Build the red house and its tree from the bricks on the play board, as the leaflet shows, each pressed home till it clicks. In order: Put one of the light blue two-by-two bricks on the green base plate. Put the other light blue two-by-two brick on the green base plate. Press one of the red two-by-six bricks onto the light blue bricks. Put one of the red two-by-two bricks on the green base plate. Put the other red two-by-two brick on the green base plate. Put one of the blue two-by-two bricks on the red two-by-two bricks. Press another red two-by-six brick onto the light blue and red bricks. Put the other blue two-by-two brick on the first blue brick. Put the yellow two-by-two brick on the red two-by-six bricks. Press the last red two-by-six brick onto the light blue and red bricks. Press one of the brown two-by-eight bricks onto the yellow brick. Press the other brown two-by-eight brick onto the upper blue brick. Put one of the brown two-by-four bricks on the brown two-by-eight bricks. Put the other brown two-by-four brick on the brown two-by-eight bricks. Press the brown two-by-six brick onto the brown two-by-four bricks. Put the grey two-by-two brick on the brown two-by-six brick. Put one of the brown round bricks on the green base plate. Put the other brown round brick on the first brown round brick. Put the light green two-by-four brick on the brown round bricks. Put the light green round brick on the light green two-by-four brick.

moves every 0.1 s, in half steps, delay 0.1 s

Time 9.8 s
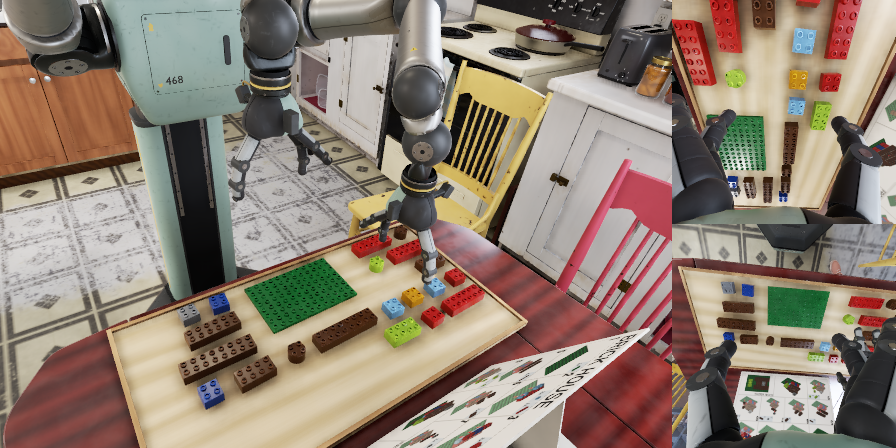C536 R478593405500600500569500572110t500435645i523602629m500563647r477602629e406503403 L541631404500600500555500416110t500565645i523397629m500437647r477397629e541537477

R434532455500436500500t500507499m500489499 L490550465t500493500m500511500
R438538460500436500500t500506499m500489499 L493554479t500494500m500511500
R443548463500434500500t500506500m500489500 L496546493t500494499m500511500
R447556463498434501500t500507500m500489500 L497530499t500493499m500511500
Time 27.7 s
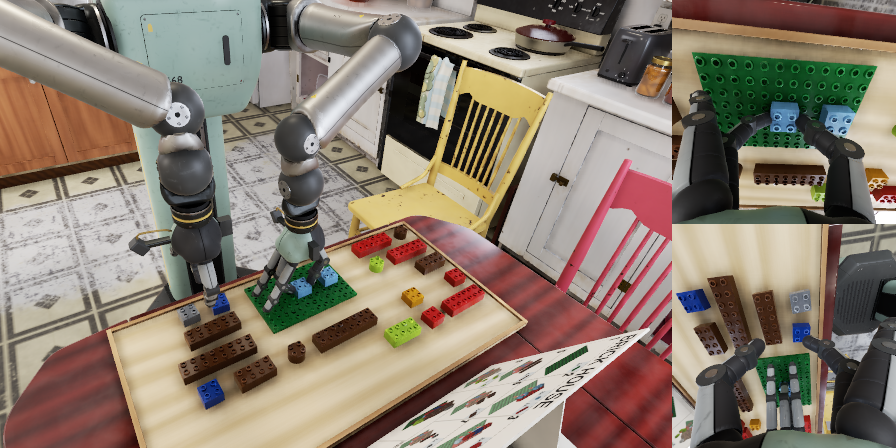C536 R452635382500600500446500584043t500468645i523602630m500530647r477602630e387526382 L493652406501600500582500557026t500523644i523415642m500479646r477415642e530550461

R512492456500450500500e509514497 Lm500499500
R512498456500440500500e514512497 Lt500501500
R512500456500436500500e516516497 L501498502i500500501m500499500r500500501
R510500456498436501500e516516497 L501496502t500505500i500499500m500495500r500499500
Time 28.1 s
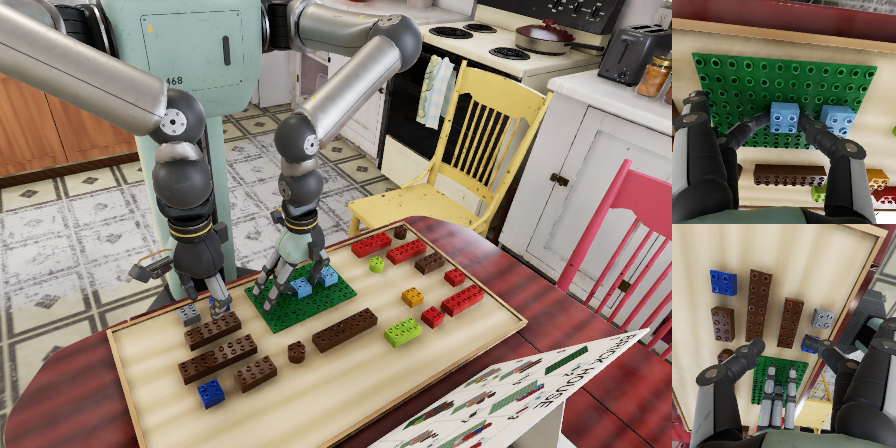C536 R455634372500600501416500554043t500468645i523602630m500530647r477602630e389529382 L493653406501600500582500557030t500525644i523413641m500477646r477413641e530550461

R510502456498436501500e515522495 L501492502t500507500i500492494m500493500r500492494
R510502456500438500500e520516497 L499480503i500493495r500493495
R510504456500436500500e523516499 L503468503500502500500t500503500i500492494m500497500r500492494
R511506458498436501500e523516500 L527462516500510500500i500491493r500491493
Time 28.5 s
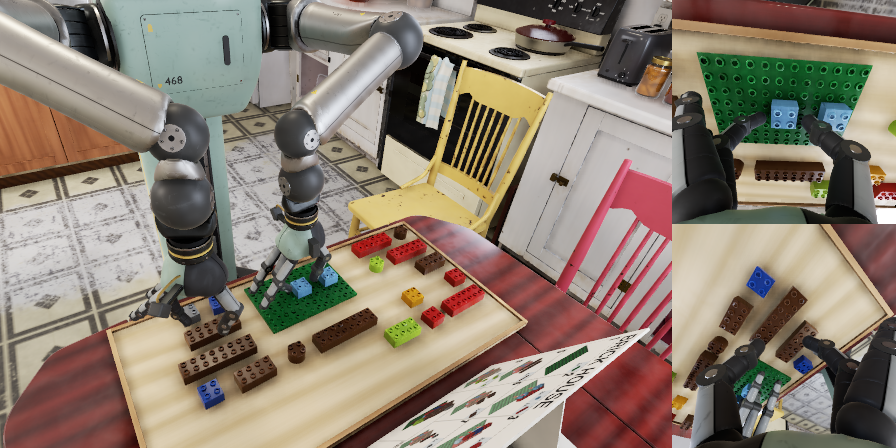C536 R457635362500600501400500510043t500468645i523602630m500530647r477602630e392532381 L493649406501600500582500557042t500531645i523406636m500471647r477406636e530547462

R511508458498436501500e523524499 L553462532500524500500i500492493r500492493
R511510458500434500500e527526499 L574470544501546502500
R512514460500436500500e530528500 L583480550503566501500e543466557
R511528458500448500500e534538499 L586488553502576499500i500496496e539468558
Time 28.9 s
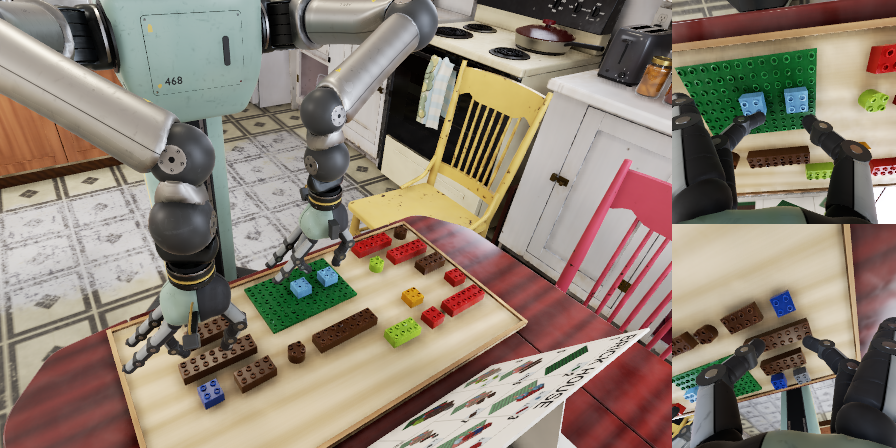C536 R460638352500600500407500462043t500468645i523602630m500530647r477602630e397537381 L508643415500600500596500527043t500531645i523401633m500471647r477401633e540540473

R510538461499464498500e534546499 L585492549502578499500i500496496r500498498e537478557
R504538475497480499500e523542499 L584496547502578499500e532480557
R502526493e512530498 L583496550502578499500
R499510503e508518499 L580496549502576499500r500495495e533500558
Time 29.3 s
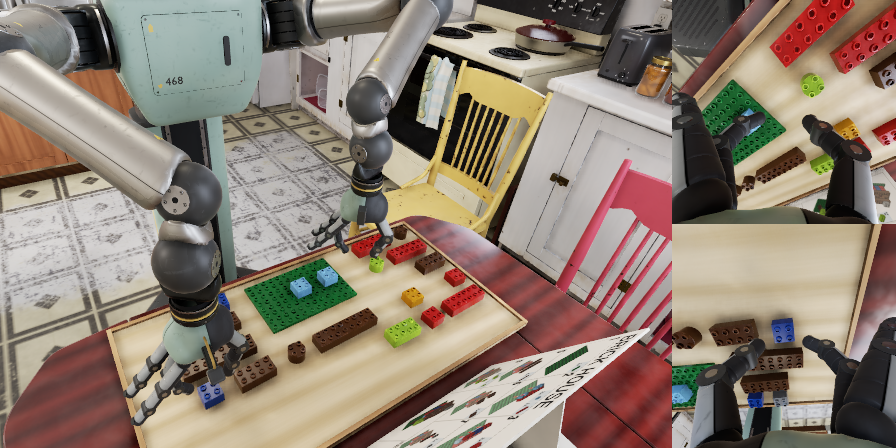C536 R461645346500600500416500447043t500468645i523602630m500530647r477602630e401543381 L524642424500600500597500477043t500531645i523402633m500471647r477403634e546536484

R497502503500500500500 L583498552502578499500i500496496e533514560
R499500503 L585504551503578501500e532520563
L587508550503574501500e527518559
L580514547502554499500e521520550
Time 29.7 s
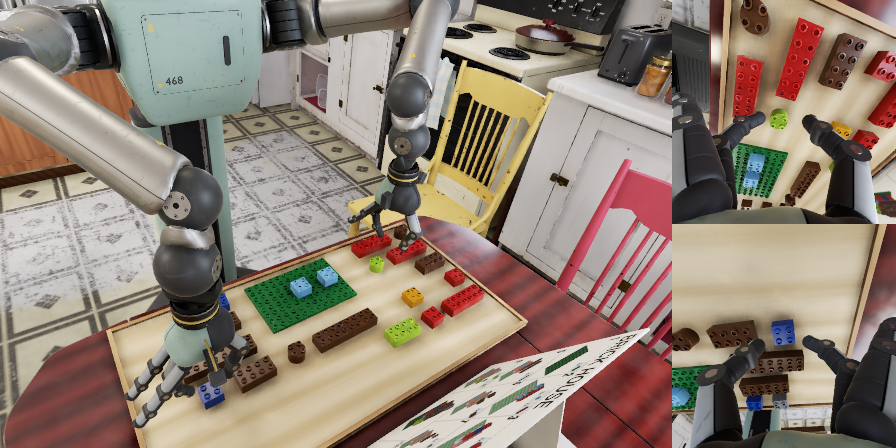C536 R462646346500600500416500446043t500468645i523602630m500530647r477602630e401545380 L545643436500600500564501423043t500531645i523402633m500471647r477402633e554538502

L564516537499528498500i500496496e517528538
L538520525499512498500e512528521
L511520509
L498512501
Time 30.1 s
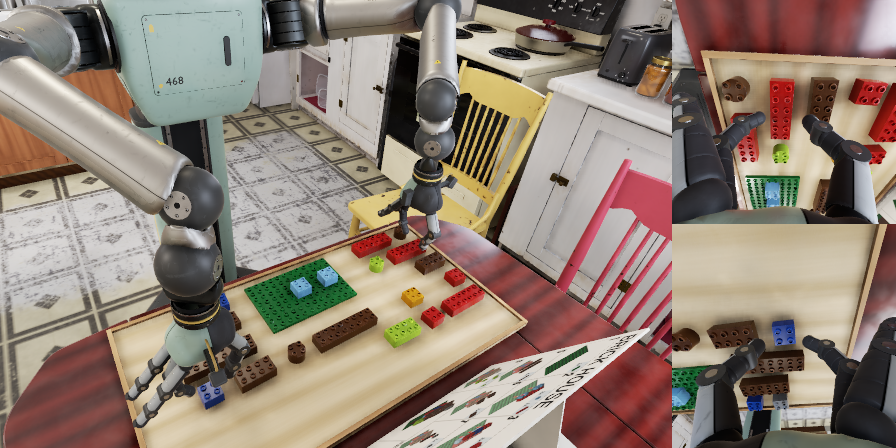C536 R462646346500600500416500446043t500468645i523602630m500530647r477602630e401545380 L554647442500600500553500415042t500531645i523402633m500471647r477402633e557542508

Li500496496
L498498501500500500500
hold
hold
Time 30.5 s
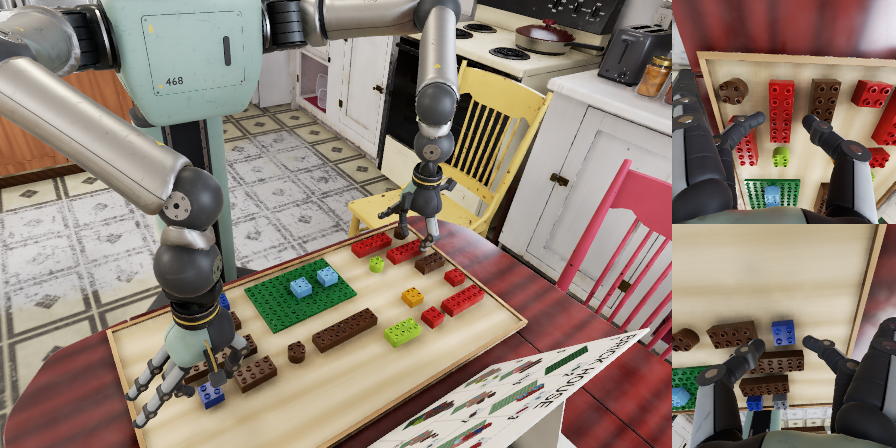C536 R462646346500600500416500446043t500468645i523602630m500530647r477602630e401545380 L554648442500600500553500415043t500531645i523402634m500471647r477402633e557543508

Li500496496
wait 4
R496498501 L496496499i500496497
hold
hold
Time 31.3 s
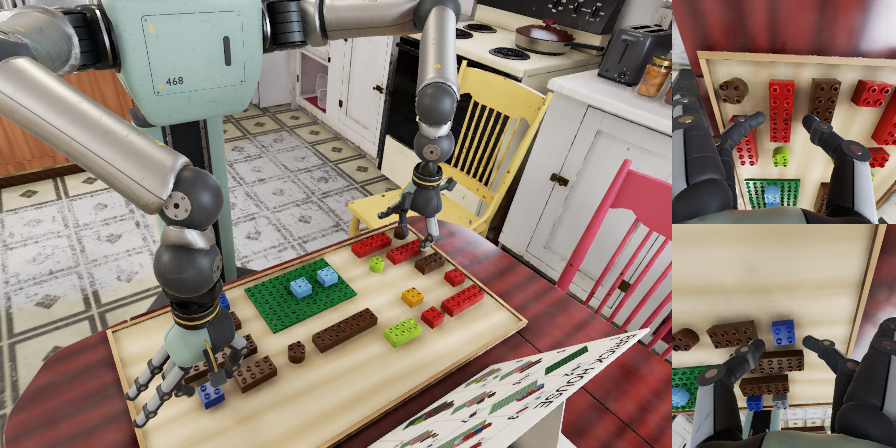C536 R461646346500600500416500447043t500468645i523602630m500530647r477602630e401545380 L554648441500600500553500415043t500531645i523401633m500471647r477402633e557543508

Li500496496
hold
Li500496497
Li500497498
Li500497497
hold
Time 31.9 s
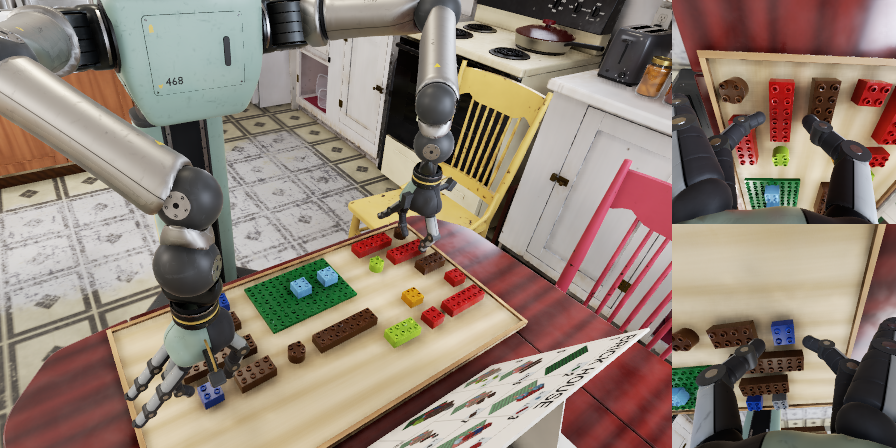C536 R461646346500600500416500447043t500468645i523602630m500530647r477602630e401545380 L554648441500600500553500415043t500531645i523398630m500471647r477402633e557543508

Li500498498
hold
hold
L488504502500496500500
L480510503500494500500
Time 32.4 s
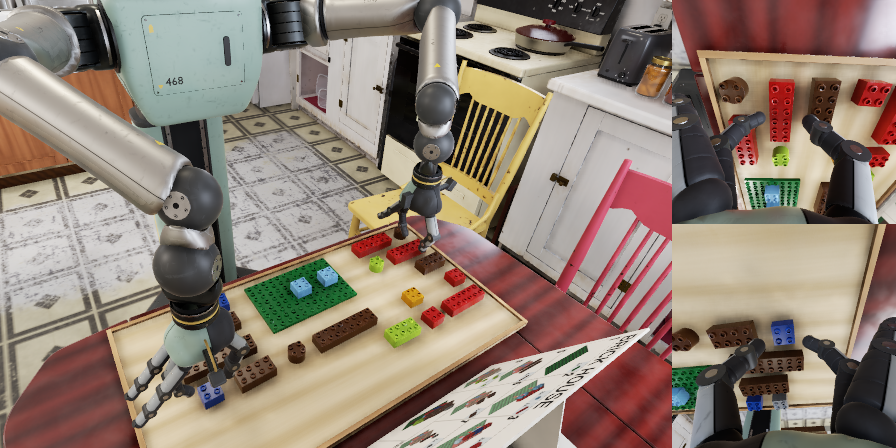C536 R461646346500600500416500447043t500468645i523602630m500530647r477602630e401545380 L554648441500600500553500415042t500531645i523399631m500471647r477402633e557543507

L484516501
L492520503
L499520503
L500516500
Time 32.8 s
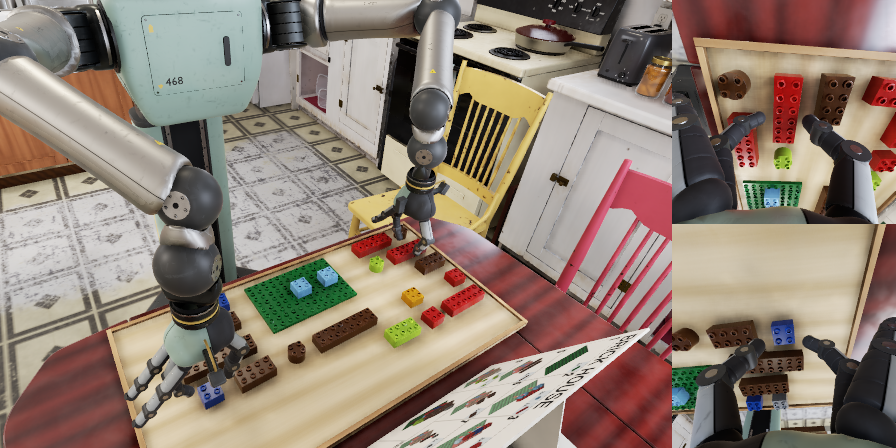C536 R461646346500600500416500446043t500468645i523602630m500530647r477602630e401545380 L551652442500600500555500417042t500531645i523399630m500471647r477402633e557545506

L498510501
hold
hold
hold
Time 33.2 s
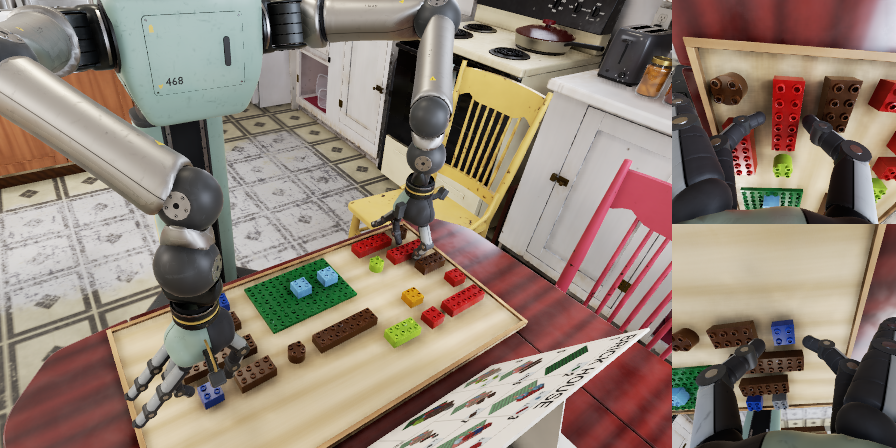C536 R461646346500600500416500446043t500468645i523602630m500530647r477602630e401545380 L552654441500600500555500417043t500531645i523399630m500471647r477402633e557546506

Lt500497500i500499499m500503500
Lt500494500m500507500
Lt500491500m500510500
Lt500498500m500504499
Lt500489497i500501500m500516495r500497498
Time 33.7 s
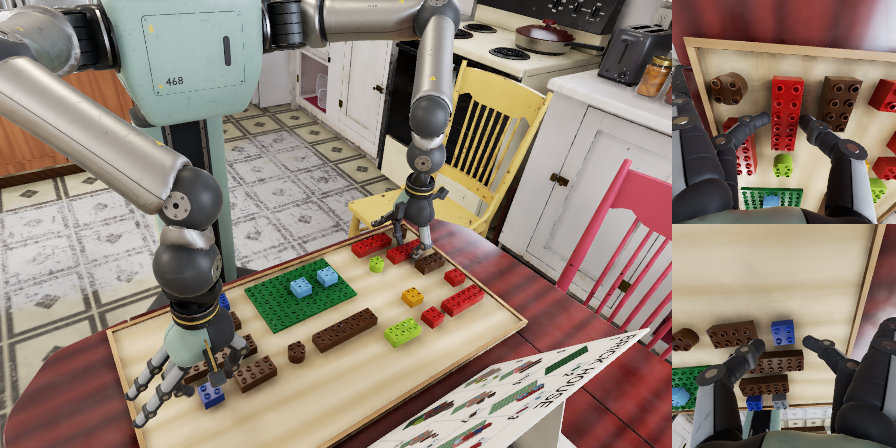C536 R461646346500600500416500447043t500468645i523602630m500530647r477602630e401545380 L552654441500600500555500417030t500525645i523400631m500478647r477402633e557546506

Lt500481493i500503502m500528488r500501500
Lt500475490i500505504m500534483r500504503
Li500505504r500506505
L496490499t500476490i500503502m500534483r500507505
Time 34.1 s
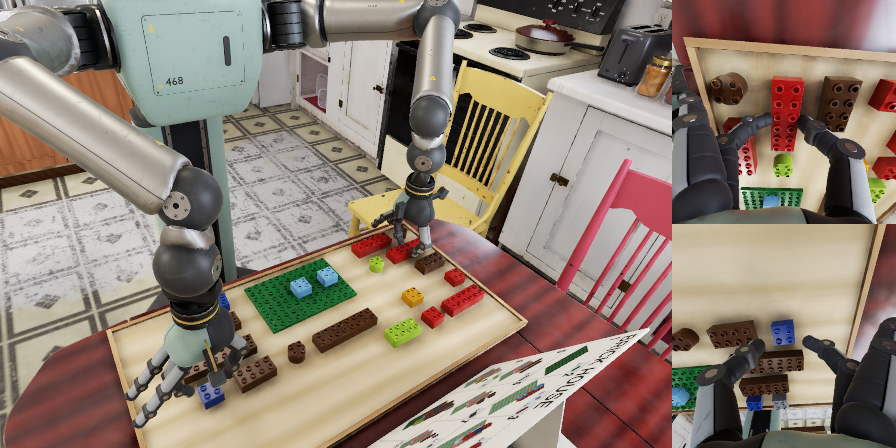C536 R461646346500600500416500446043t500468645i523602630m500530647r477602630e401545380 L552654441500600500555500417025t500523644i523407637m500480645r477404635e557546506

L495476498i500503502r500507505
L480462486r500506504
L458454470500498500500i500503502r500506504
L435456453
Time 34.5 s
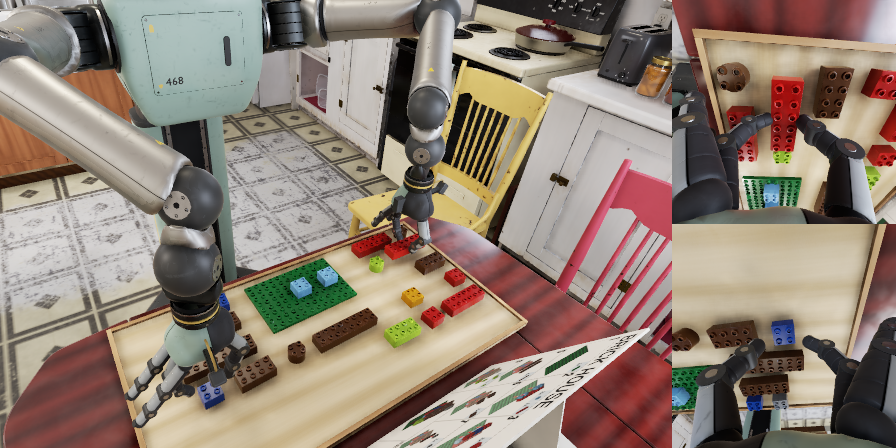C536 R461646346500600500416500447043t500468645i523602630m500530647r477602630e401545380 L549648439500600500555500417025t500523644i523410639m500480645r477412640e557544506

L420464441e471478428
L414474434500498500500
L411480431
L411488433500498500500
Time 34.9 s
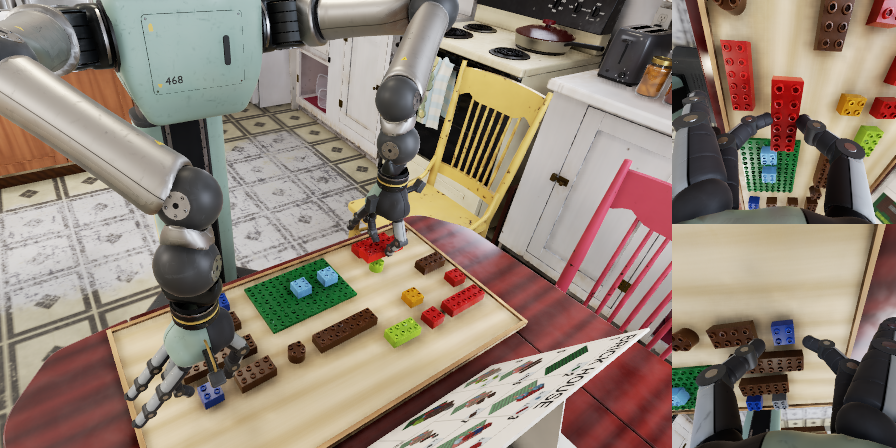C536 R461646346500600500416500447043t500468645i523602630m500530647r477602630e401545380 L530641424500600500557500418025t500523644i523412641m500480645r477415643e549540488

R499498503 L409490432
L415496438
L421498443498498501500e446504430
L438502454e454504446
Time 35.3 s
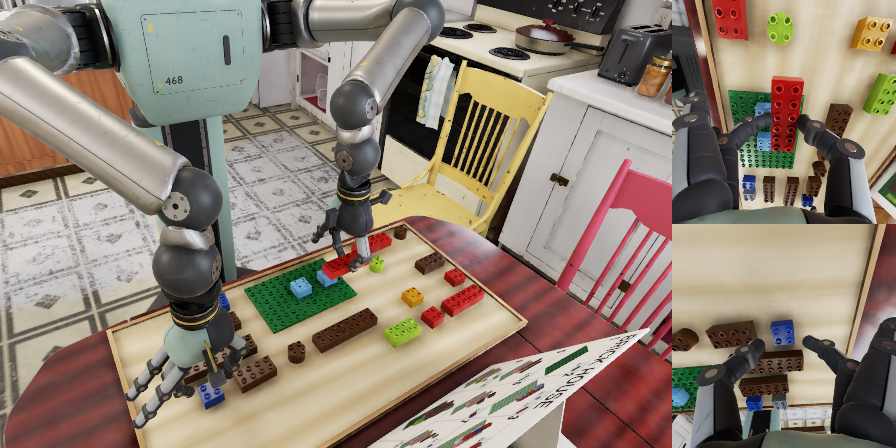C536 R461646346500600500416500446043t500468645i523602630m500530647r477602630e401545380 L511640410500600501558500418025t500523644i523412641m500480645r477415643e539540472

L452508466
L472514480
L489518491
L498516501
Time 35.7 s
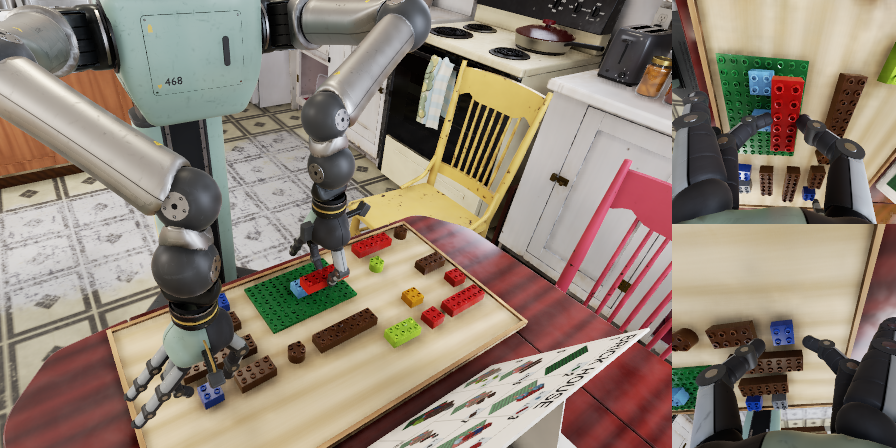C536 R461646346500600500416500446043t500468645i523602630m500530647r477602630e401545380 L504642404500600500558500418025t500523644i523412641m500480645r477415643e533542466

L499512504
L501506504
hold
hold
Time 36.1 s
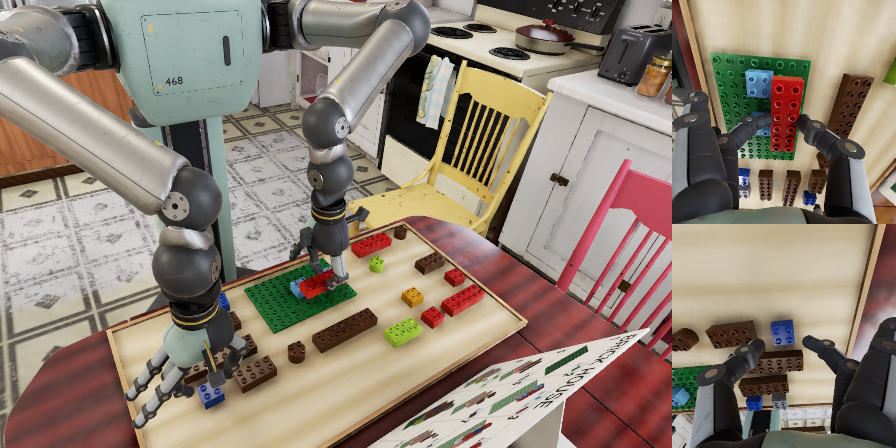C536 R461646346500600500416500446043t500468645i523602630m500530647r477602630e401545380 L504645404500600500558500418025t500523644i523412641m500480645r477415643e533544465

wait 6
L501498504
hold
hold
hold
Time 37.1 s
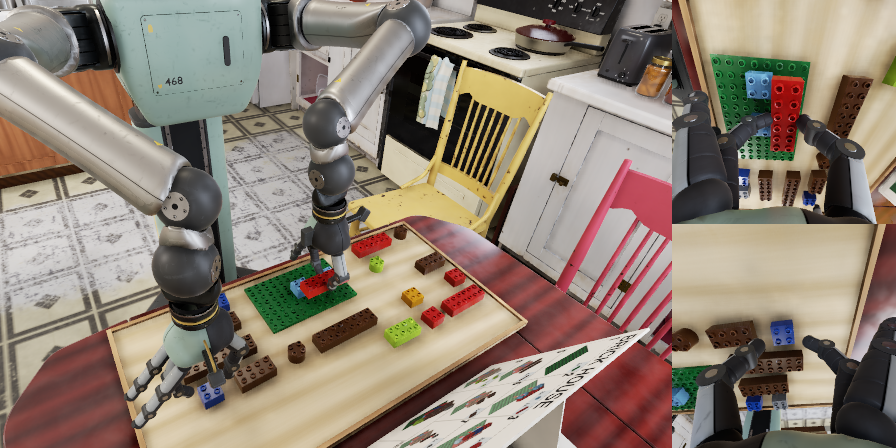C536 R461646346500600500416500446043t500468645i523602630m500530647r477602630e401545380 L505645404500600500558500418025t500523644i523412641m500480645r477415643e534544465

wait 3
L496504501
L496510501500502500500
L499516503
L499518503
L498516505
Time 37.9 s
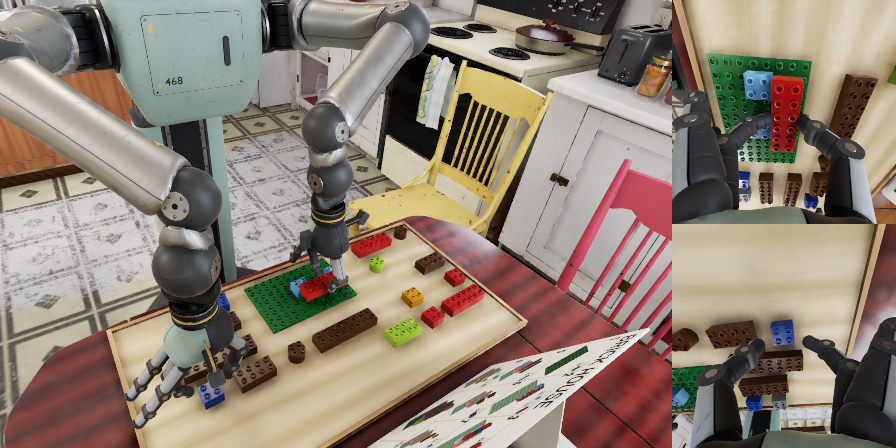C536 R461646346500600500416500446043t500468645i523602630m500530647r477602630e401545380 L504648404500600500557500418025t500523644i523412641m500480645r477415643e533546465

L496514506
L498510505
L499506503
L499504503
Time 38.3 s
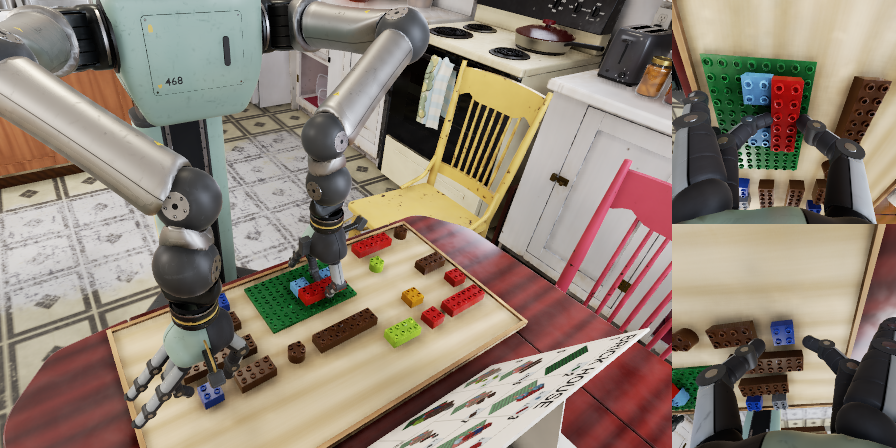C536 R461646346500600500416500446043t500468645i523602630m500530647r477602630e401545380 L504651405500600500557500418025t500523644i523412641m500480645r477415643e533547464

L499506503
L499506503
L499506503
hold
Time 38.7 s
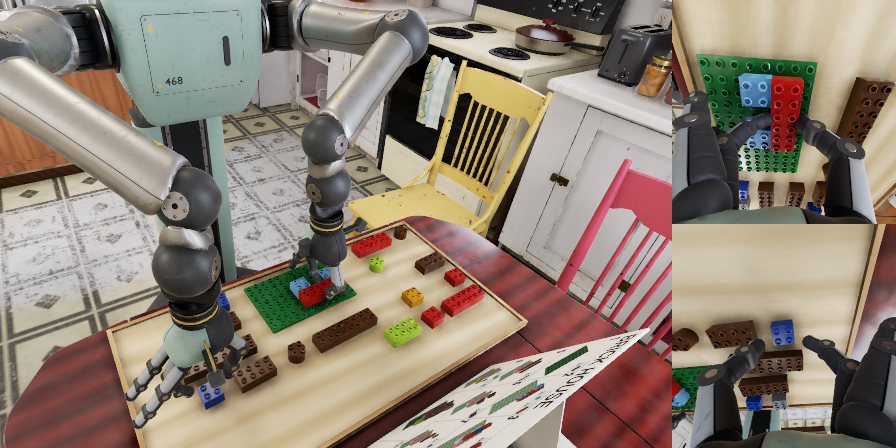C536 R461646346500600500416500447043t500468645i523602630m500530647r477602630e401545380 L504652405500600500557500418025t500523644i523412641m500480645r477415643e533548464

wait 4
L499502503t500488496m500518494
L499500503t500499500m500501500
Lt500501500m500499500
hold
Lt500501500
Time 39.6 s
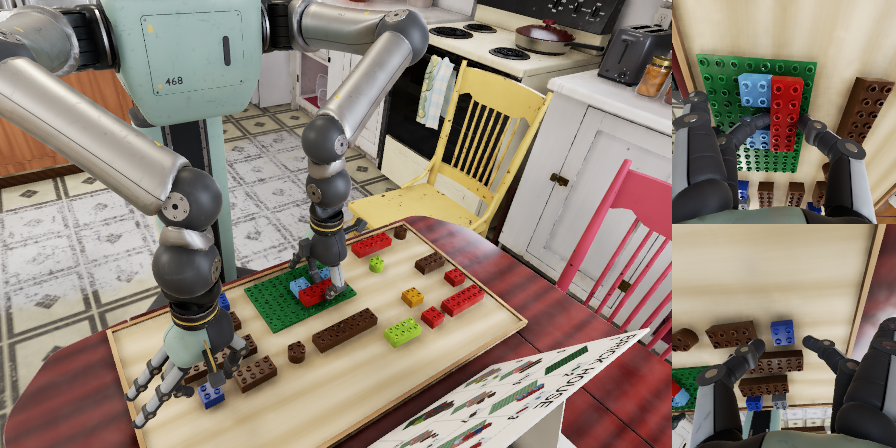C536 R461646346500600500416500446043t500468645i523602630m500530647r477602630e401545380 L504652404500600500557500418029t500524644i523412641m500478646r477415643e533548464

L499498503t500501500m500500499
L499496503t500505500i500499499m500496500r500499499
L501492502t500507500i500492495m500493500r500491494
L501480502i500491493m500493501r500487491
L501470502499502498500t500503501i500490492m500496501r500486490
